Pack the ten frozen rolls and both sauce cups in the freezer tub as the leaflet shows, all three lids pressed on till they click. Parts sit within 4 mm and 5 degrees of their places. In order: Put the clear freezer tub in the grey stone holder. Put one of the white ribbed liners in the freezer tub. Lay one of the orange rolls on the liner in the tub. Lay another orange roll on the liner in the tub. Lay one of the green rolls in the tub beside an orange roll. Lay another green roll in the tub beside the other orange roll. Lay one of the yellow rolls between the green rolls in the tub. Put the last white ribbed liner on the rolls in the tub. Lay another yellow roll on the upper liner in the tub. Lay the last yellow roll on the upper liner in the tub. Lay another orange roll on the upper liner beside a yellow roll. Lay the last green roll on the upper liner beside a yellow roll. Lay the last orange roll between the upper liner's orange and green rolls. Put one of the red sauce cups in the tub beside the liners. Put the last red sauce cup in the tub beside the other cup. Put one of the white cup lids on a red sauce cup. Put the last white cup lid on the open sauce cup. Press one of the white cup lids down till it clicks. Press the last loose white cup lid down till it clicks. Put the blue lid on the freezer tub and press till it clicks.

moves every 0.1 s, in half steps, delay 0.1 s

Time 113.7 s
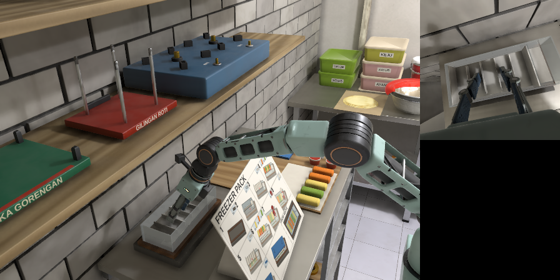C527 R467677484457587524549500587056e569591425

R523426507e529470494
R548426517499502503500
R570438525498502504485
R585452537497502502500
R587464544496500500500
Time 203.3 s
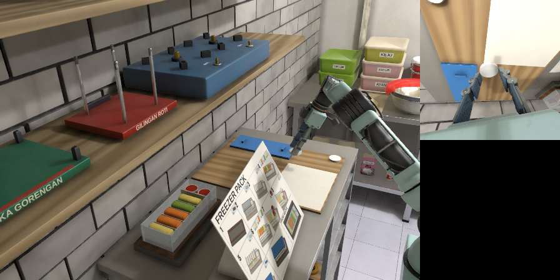C527 R576678579458591505489500401048e595602490

R406488445498486501500e463490460
R405488447500486500500e463494460
R405488447500488500500e465494460
R405488447498488501500
R405490447498488501500
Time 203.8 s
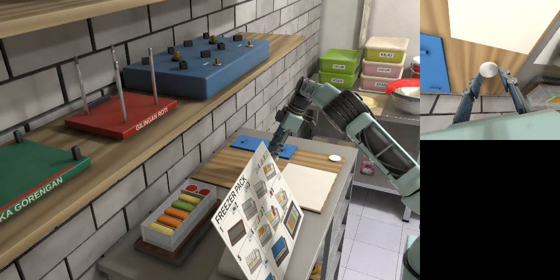C527 R550675565458591500501500400048e585598478

R405490447500488500500
R405488447501488502500
R404490445499488503500
R405490447499488503500e471512476
R405492447500488500500
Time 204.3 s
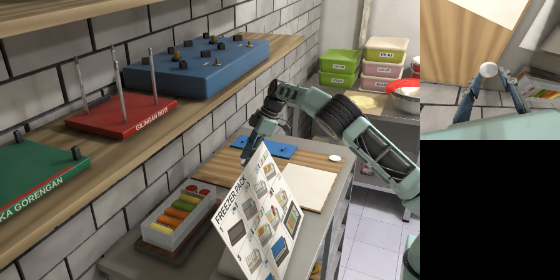C527 R524672550457590495512500401048e578598470

R405490447500488500500
R408486447501488502500
R413484448501488502500
R420486451500490500500
R440492465498494501500
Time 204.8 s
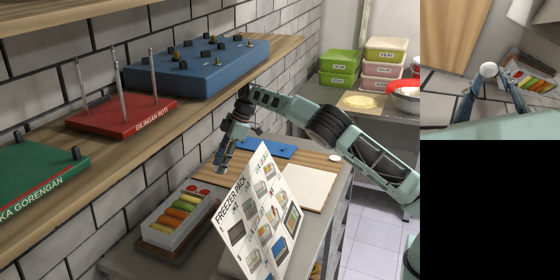C527 R499668535459591490524500403048e571603465

R463498479498496501500
R482500490
R493502497
R499500498
hold
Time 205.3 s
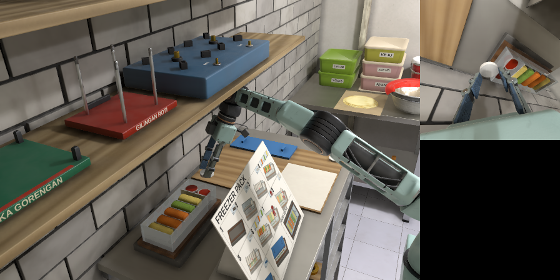C527 R489667530459591488527499404048e568607466

hold
hold
hold
R486500490502500499500
R472502478
R460504466502500496500
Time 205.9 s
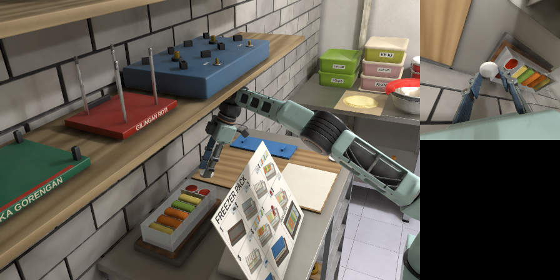C527 R489667529459591488527500404048e568607465

R455504462
R453504459501500497500
R458504463
R474512478
R490516492500500500500
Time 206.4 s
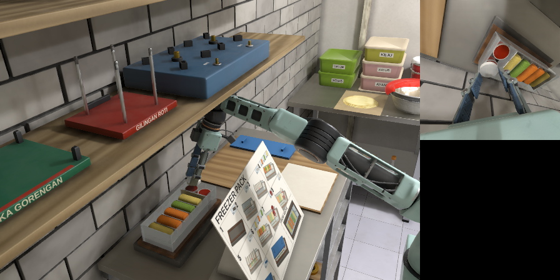C527 R477668519462592489527500404048e564612463

R497512499
hold
hold
hold
hold
R500500500500500500510
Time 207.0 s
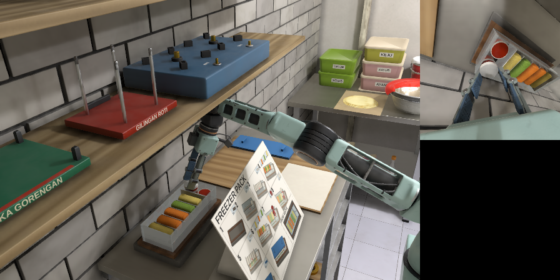C527 R476671518462592489527500404048e563613462

R500500500500500500505
hold
hold
hold
hold
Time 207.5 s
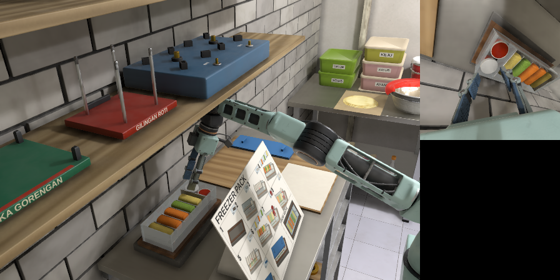C527 R476671518462592489527500404057e563613462

hold
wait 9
R500500500500500500460
R500500500500500500460
R500500500500500500460
R500500500500500500460
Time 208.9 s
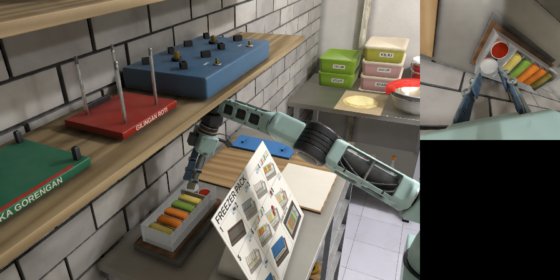C527 R476671518462592489527500404042e563613462

R500500500500500500471
hold
hold
hold
R503504501
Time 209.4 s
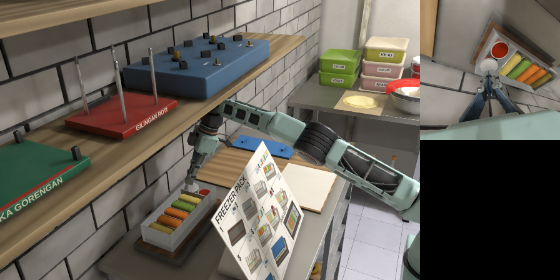C527 R476671518462592489527500404000e563613462

R504510502
R504514502e494506494
R504516502e492506495
R500522500
R494532499
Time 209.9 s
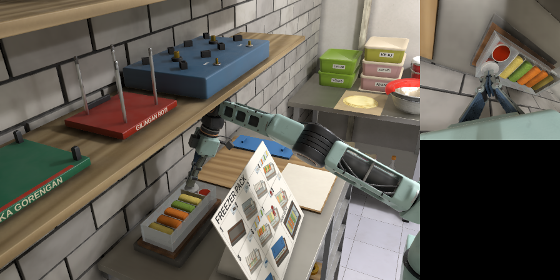C527 R476673518462592489527500404000e562614461

R493540497
hold
R494538499
hold
hold
hold
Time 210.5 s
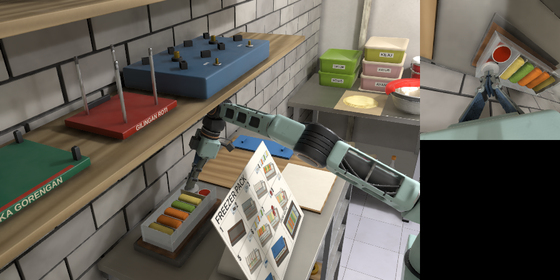C527 R476674518461592490527501404000e562614460

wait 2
R496518498
R497498499
R500482500
R503470501
R502474499
R500492500500500500540
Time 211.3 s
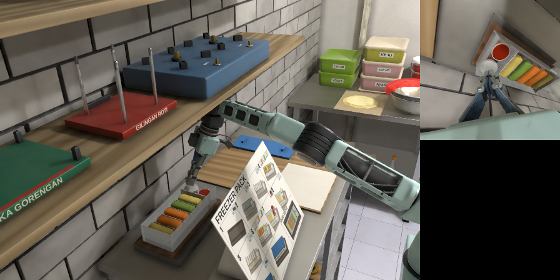C527 R476671518462592489527500404000e563613462

R498500501500500500540
R500500500500500500540
R500500500500500500540
R500500500500500500537
R500500500
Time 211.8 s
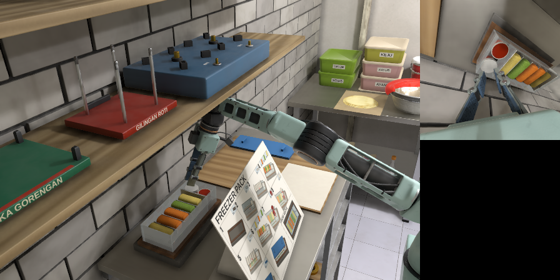C527 R476670518462592490527500404032e563613462

hold
hold
hold
hold
R514490508
R533482519499502503500
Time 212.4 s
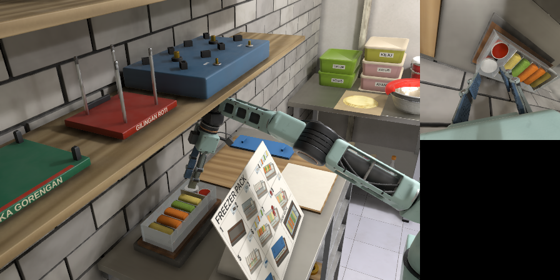C527 R476670518462592490527500404055e563613462

R562484534496506505500
R582496543496508505504e525452487
R593502550499508506500e526454488
R599504549499508506500
R599506549498510504500
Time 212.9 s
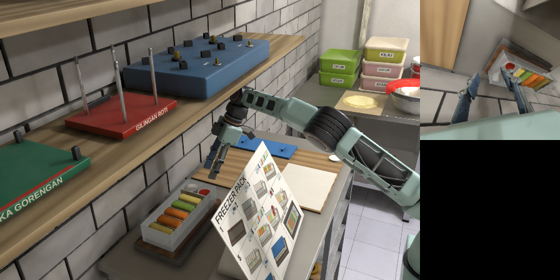C527 R496667529457590490521499402059e569602459

R600508550500510500500
R601508547499510498500
R601508547499510498500
R602510549500510500500e522486517
R599512549502510499500
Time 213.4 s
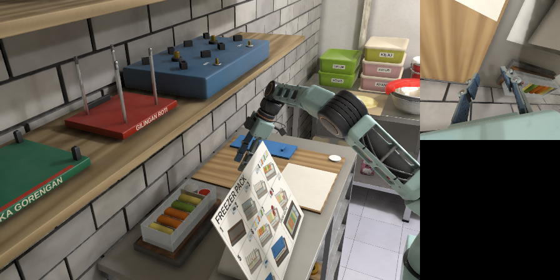C527 R523670542454589494512499401059e578593463

R600512546500510500500
R601512547500510500500
R601512547500510500500
R598512547500510500500
R599512549500512500500e525508536
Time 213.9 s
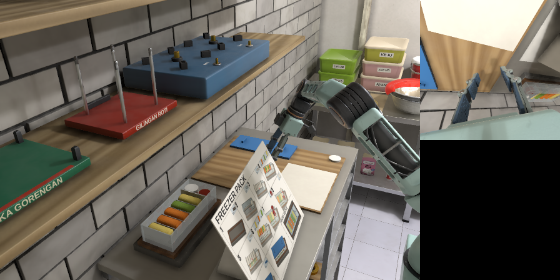C527 R551673555453588498502499400059e585590470

R601514547500512500500e525512539
R597514545500510500500e530512540
R600512546500510500500e535512544
R598512547500510500500e536516546
R599514549501512502500e539518546
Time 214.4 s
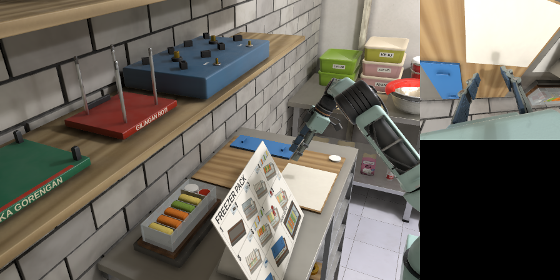C527 R578676568452588503492499400059e594593481

R598514547501510502500e542522547
R600512546501510502500
R598514547501510502500
R597514545500512500500
R594514545500512500500
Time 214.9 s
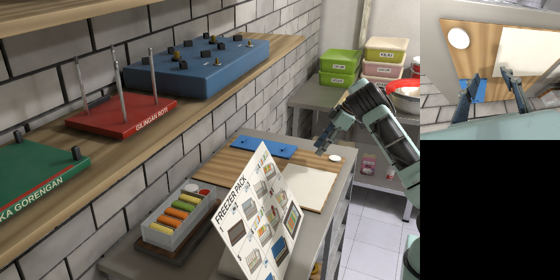C527 R605680581451587508482499402059e606599494

R588514542503510501500
R565514532503506501500
R538512519501504502500
R518508510
hold
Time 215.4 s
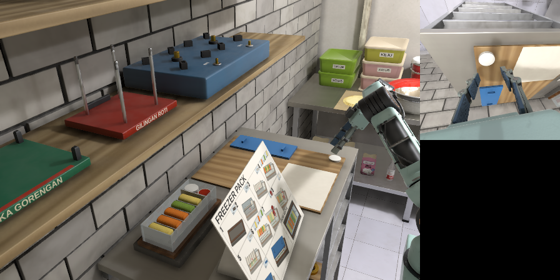C527 R623683589451586512476500403059e619606503

R500500500
hold
hold
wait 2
R502512499e491508501
R502526499
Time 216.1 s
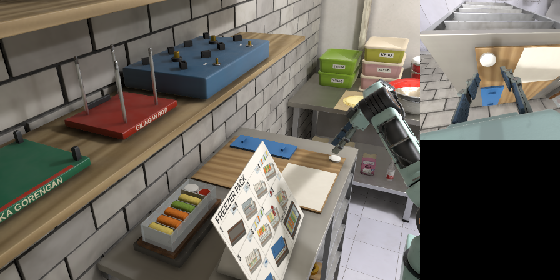C527 R623683590451586512476500403059e620607503

R499536498
R500538500
R500532500
R502522499
R502512499
